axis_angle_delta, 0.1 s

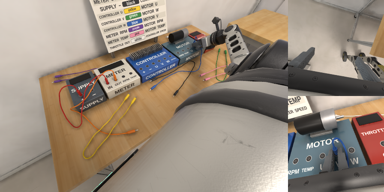R 381 -743 74, 77 -13 -62, -17 -99 0, 11. L 294 429 216, 20 -3 -98, -15 -99 0, 110. Base. Head -43 54. Camera 93 -49 479, 43 -40 -81, -68 -73 0

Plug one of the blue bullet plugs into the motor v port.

right position: 0.1 -0.1 -0.1; rotation: -0.32 0.88 -0.35 0.1; gripper: 0.0
left position: 0.0 0.0 0.0
base: 0.0 0.0 0.0
